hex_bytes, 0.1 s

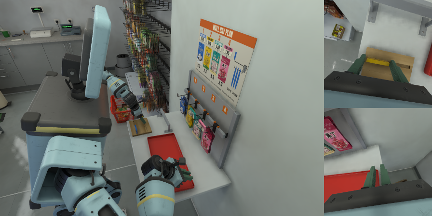R 118 703 440, 73 64 22, 30 -1 -95, 14. L -144 832 989, 36 93 11, 30 0 -95, 68. Base. Camera 1674, 0 59 80, 100 0 0

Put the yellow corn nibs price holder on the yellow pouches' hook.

800800800800800800DEB7EB801821800800800BE0800800800
